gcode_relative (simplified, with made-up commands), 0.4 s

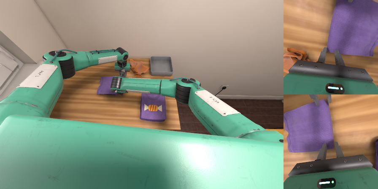R 543 207 49, 33 11 -94, 10 -99 -9, 28. L 692 221 49, -7 8 -99, -10 99 9, 28. Base. Head 6 60. Camera 123 9 765, 49 5 -87, 10 -99 0

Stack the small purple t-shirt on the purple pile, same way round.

T1 G91 G1 X-0.5 Y0.2 Z-8.7 A0.0 B-0.4 C0.5 S31.1
T2 G91 G1 X-1.3 Y-1.5 Z-9.6 A0.4 B0.2 C0.0 S30.9
